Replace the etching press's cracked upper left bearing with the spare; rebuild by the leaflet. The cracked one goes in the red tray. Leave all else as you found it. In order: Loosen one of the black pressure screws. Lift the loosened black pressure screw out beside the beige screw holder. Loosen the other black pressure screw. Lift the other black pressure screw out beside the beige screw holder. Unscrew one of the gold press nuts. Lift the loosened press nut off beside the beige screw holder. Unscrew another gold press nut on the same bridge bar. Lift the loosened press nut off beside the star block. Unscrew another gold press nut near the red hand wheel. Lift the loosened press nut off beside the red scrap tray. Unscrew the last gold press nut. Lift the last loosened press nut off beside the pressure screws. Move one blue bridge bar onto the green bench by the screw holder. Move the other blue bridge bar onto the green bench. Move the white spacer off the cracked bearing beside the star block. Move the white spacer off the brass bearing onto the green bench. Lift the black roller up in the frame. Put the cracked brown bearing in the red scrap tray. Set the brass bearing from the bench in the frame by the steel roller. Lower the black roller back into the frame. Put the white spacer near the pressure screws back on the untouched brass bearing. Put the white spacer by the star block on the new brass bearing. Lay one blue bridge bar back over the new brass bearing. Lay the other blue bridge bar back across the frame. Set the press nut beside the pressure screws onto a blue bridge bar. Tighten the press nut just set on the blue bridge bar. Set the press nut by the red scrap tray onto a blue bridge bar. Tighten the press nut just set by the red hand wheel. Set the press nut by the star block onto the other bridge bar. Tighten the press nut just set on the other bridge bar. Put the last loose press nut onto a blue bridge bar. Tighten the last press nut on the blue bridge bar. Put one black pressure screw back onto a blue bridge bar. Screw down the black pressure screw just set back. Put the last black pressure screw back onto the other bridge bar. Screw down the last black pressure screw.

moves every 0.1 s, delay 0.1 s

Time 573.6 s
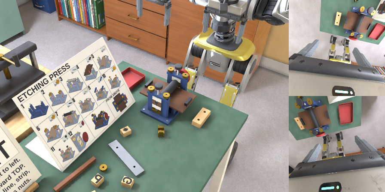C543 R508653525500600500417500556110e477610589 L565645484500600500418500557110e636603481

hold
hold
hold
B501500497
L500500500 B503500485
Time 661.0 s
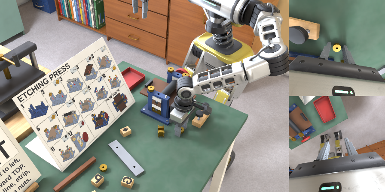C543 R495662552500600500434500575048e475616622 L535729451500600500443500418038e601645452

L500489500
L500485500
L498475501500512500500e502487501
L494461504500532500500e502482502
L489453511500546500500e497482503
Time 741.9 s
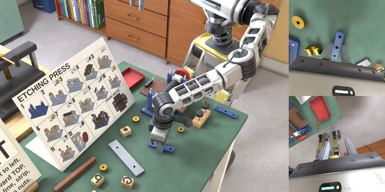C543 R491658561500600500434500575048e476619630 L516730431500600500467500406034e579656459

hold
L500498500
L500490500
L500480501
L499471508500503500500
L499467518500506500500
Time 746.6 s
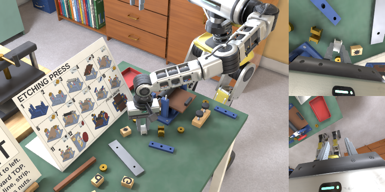C543 R491658561500600500434500575048e476619630 L499727451500600500402500481022e567656467

hold
hold
hold
L500500500500500500511
hold
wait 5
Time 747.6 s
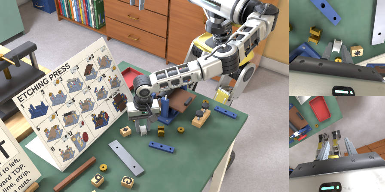C543 R491658561500600500434500575048e476619630 L499728451500600500402500481033e567657467

hold
L500495500
L500486500
L501474501500498500500
L503463504500494500500
L507456511500490500500e513470491
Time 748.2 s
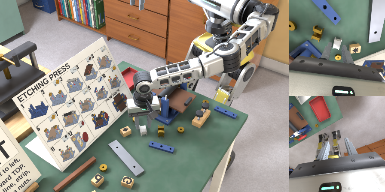C543 R491658561500600500434500575048e476619630 L499720451500600500402500479033e569651465

L513454520500487500500
L520458529500486500500
L524465537501486500500
L528474542501486499500
L529481545500486499500
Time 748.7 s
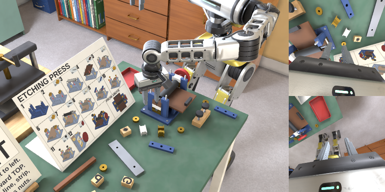C543 R491658561500600500434500575048e476619630 L510697468500600500411500454033e582636459

L531488547500486499500
L532493548501485500500
L531499548501485500500e512489498
L531504547501484499500e507490500
L527510541501482499500
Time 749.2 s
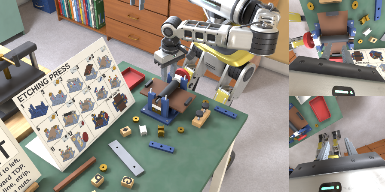C543 R491657561500600500434500575048e476618630 L526693491499600499425499433033e590629458

L520515532501481500500
L512519520501485500500
L506523509
L501522502
L500516500
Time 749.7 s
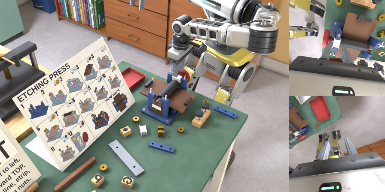C543 R491658561500600500434500575048e476619630 L534703503500600500443500418033e588632457

L500509500500500500500
hold
hold
hold
L500500500500500500467
hold
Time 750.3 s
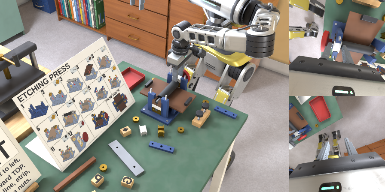C543 R491658561500600500434500575048e476619630 L534706503500600500443500418033e587634457

hold
hold
L500497500
L500492500
L500486500
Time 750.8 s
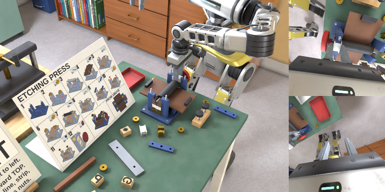C543 R491658561500600500434500575048e476619630 L534704503500600500443500418022e588633457

L500481500
L502478498
L506474494e513486500
L516478486e524490496
L526486476e538497491
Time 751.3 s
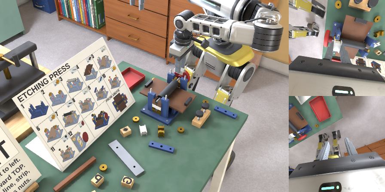C543 R491658561500600500434500575048e476619630 L537693500500600500443500418022e594627457

L534498468
R500500500 L539509464
L541517463
L540523464
L537529466
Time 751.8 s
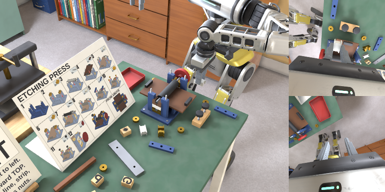C543 R491657561500600500434500575048e476618630 L557698480499600500443500418022e624636453

L535533468
L531536471
L526539476
L519539482e517511506
L511535489
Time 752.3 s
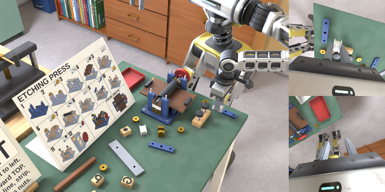C543 R491657561500600500434500575048e476618630 L573718466500600500443500418022e642647456

L505527495
L502518498
L500510500
L500505500
L500503500
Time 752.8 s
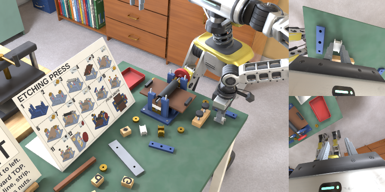C543 R491657561500600500434500575048e476618630 L574727465500600500443500418022e642649456

hold
hold
R504505492500498500500 L500500500500500500511
R508511482500496500500 L500499500
R514517471500495500500e498491471 L500492500
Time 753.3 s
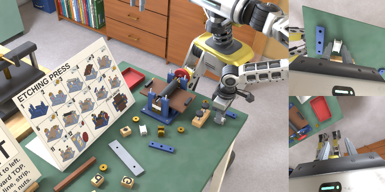C543 R494661556500600500431500573048e475618626 L574727465500600500443500418033e642649456

R518522463500495501500e499490461 L498482499
R521525457500496501500e499492452 L491475496
R522526453499497500500e501495447 L482471491
R522527451499497499500e504499445 L470469484
R523528451499497499500e507503444 L462468480500500500503e465482490
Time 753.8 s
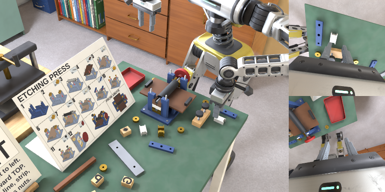C543 R504673534500600501427500568048e476614600 L566714461500600500443500418033e637645454

R523528451499497500500 L459469479e462481492
R523528452499497500500 L461471480
R523529452499496500500 L468475484
R522529452499496500500 L475477487500500500500
R522530453499496500500 L483481491
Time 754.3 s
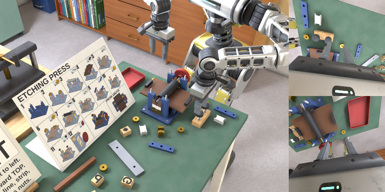C543 R516689508500600501422500563048e483621571 L548699451500600500443500418036e619637452

R522531455499496500500e526521456 L490485495
R519531461499496500500e525521463 L496492498
R514529470499495500500
R507528484
R501526495
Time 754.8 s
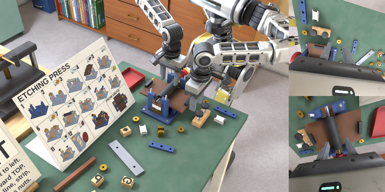C543 R525705490500600501418500557048e494632553 L545695450500600500443500418036e617636452

R499522499
R500517499
R500512500
R500507500
R499503500
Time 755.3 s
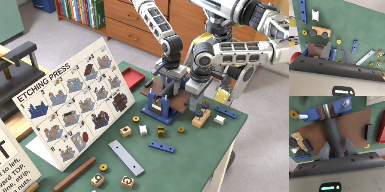C543 R525714490500600500418500557048e494637552 L545695450500600500443500418036e617636452

hold
R500500500
hold
R500500500500500500460
R500500500500500500460
R500500500500500500460
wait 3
R499500500500500501469
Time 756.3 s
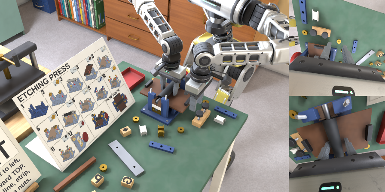C543 R525714490500600500418500557031e494637552 L545695450500600500443500418036e617636452

hold
R500498500500500500500
R500491500
R500480500
R500468500
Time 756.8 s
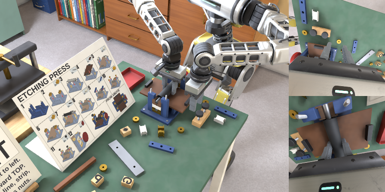C543 R525711490500600500418500557031e494635552 L545695450500600500443500418036e617636452

R500461502500498500500 L499499501
R499463509500490500500 L493499505
R498469520500482500500e489481517 L485499511
R497475532500479500500e483481525 L476500518
R497476540500480500500e480483530 L468500524
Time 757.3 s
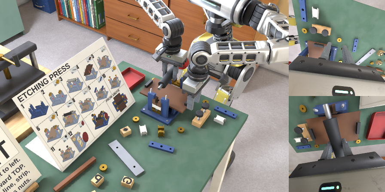C543 R524694498500600500407500537031e489625560 L539695454500600500443500418036e611634452

R496478545500482500500e479485534 L461502528
R496480546500484500500e480487536 L458505530
R496482547501485500500e482490537 L459511530
R497483547501486500500e484492538 L463516527
R497483547500486500500e486493539 L473521519
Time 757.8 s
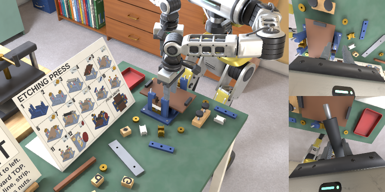C543 R522685521500600500400500509031e479619580 L519698469500600500443500418036e588635457

R496483547500485500500e487495541 L484523511
R496484546501484500500e489498541 L494523505
R497486544501484500500e491500539 L499520502
R497487538501485500500e493501535 L500516500
R498488531501485500500e495502530 L500513499
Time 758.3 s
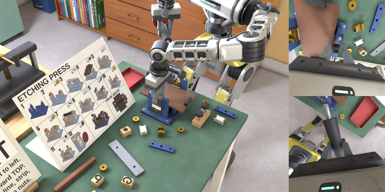C543 R520678545500600499402499480031e473619602 L513710473500600500443500418036e582640458

R498490523501483499500e497504523 L501510499
R499492516500484500500e498503516 L501506500
R500495508500490500500e499502507
Re500500502
hold
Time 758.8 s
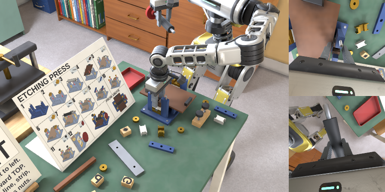C543 R520675555500600500410500457031e472620609 L513714473500600500443500418036e582642458

hold
hold
hold
L500500500500500500464
hold
L500500500
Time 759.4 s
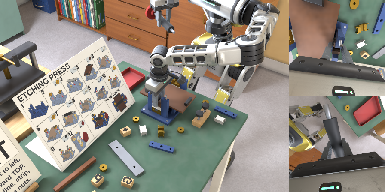C543 R520675554500600500410500457031e472620609 L513713473500600500443500418022e582641458

hold
L500494500
L500485500
L500474500
L500466500
L498460504500499500500e501479504
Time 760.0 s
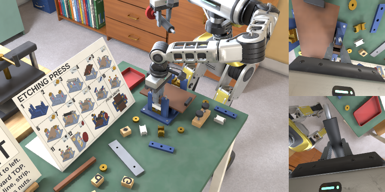C543 R520675554500600500410500457031e472620609 L513706473500600500443500418023e583637458

L495458510500497500500e496477507
L489461521500496499500e487479512
L481467534500496500500
L475475544500497500500
L472483549500497500500
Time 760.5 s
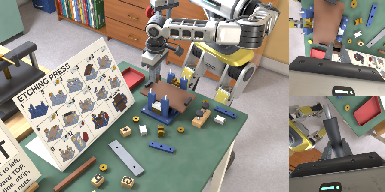C543 R520675554500600500410500457031e472620609 L507686484500600500448500414023e574627466

L471491552500496500500
L470497553500496500500
L470502553500496500500
L470507552500496501500
L474512547500496501500
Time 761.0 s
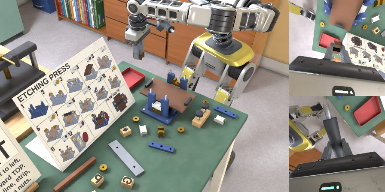C543 R520675554500600500410500457031e472620609 L489684516501600500455500411023e555627486

L479516537500496501500
L486528523500496501500
L494544509
L499551501
L501547499
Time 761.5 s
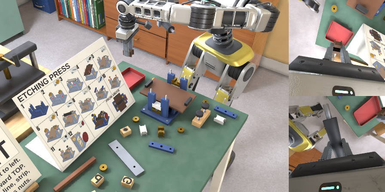C543 R520675554500600500410500457031e472620609 L483700527500600500460500408023e547637495

L501539500
L501532501e497515502
L500524500e498509503
L500515500
L500508500
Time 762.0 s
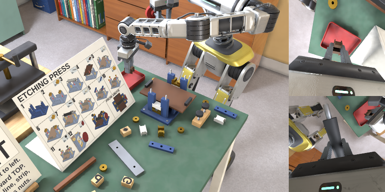C543 R520675554500600500410500457031e472620609 L483718527500600500460500408023e545645496

hold
hold
hold
hold
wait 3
L501508500
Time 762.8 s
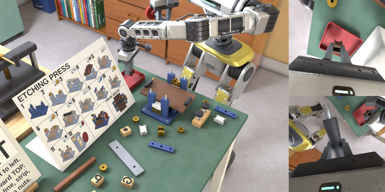C543 R520675554500600500410500457031e472620609 L483719527500600500460500408023e545646496

L501516500
L500517500
L500514500
L500509500
L500506500
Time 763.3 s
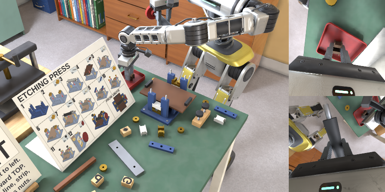C543 R520675554500600500410500457031e472620609 L483727527500600500460500408023e545650497

hold
hold
hold
L500500500500500500512
hold
hold
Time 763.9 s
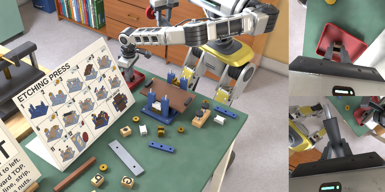C543 R520675554500600500410500457031e472620609 L483728527500600500460500408035e545651497

hold
L501498500
L501492500
L500484500
L500477500
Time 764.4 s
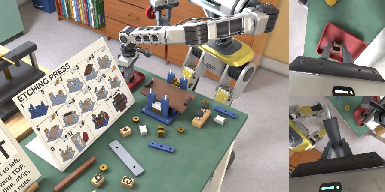C543 R520675554500600500410500457031e472620609 L483724527500600500460500409035e545648496

L501472500
L500467500
L500464500
L500461500
L501458500
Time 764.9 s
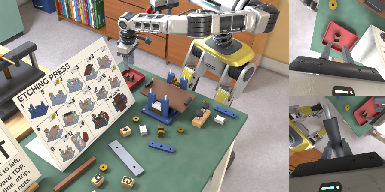C543 R520675554500600500410500457031e472620609 L483706527500600500460500408035e547639495

L501456500
L501457498500497500500
L506468486500479500500
L512482472500461499500
L518494458501458499500
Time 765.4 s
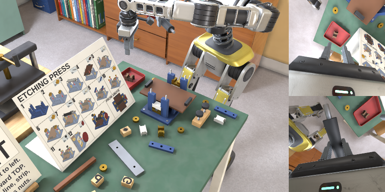C543 R520675555500600500410500457031e472620609 L486687521500600500489500401035e551628491

L522500449500462500500
L524505445500466500500
L524507445500470500500e530495468
L524510445500472500500e529497472
L523512446500473500500
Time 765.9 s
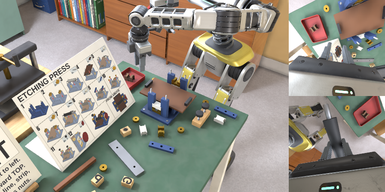C543 R520675554500600500410500457031e472620609 L498690491500600500550500413035e567625473

L523515447500473500500
R500497500 L523518447500473499500
L522522448500473499500
L521525450500472500500
L519529455499471500500
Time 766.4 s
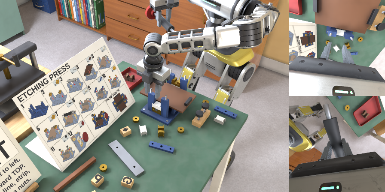C543 R520675554500600500410500457031e472620609 L510701463500600501586500450035e580630461

L517533461499470500500
L513534471500472500500
L509532481500476500500
L504526490499482500500
L501519496499487500500
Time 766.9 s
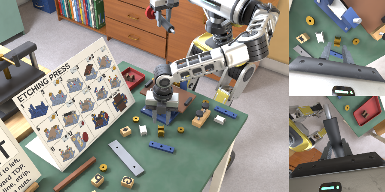C543 R520675554500600500410500457031e472620609 L516718449500600500600500495035e583639458

L500509500500493500500
L501503500
hold
hold
L500511501500502500500
L500521501500504500500
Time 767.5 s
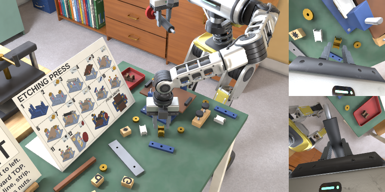C543 R520675554500600500410500457031e472620609 L516721448500600500600500501035e582641458

L500520500
L500512500
L501506501
L500502500500500500465e500498501
Le498496502
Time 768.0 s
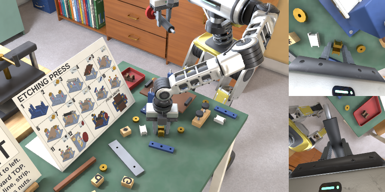C543 R520675554500600500410500457031e472620609 L516729449500600500600500498035e581644458

hold
hold
L500498500
L500494500
L500486501500503501500
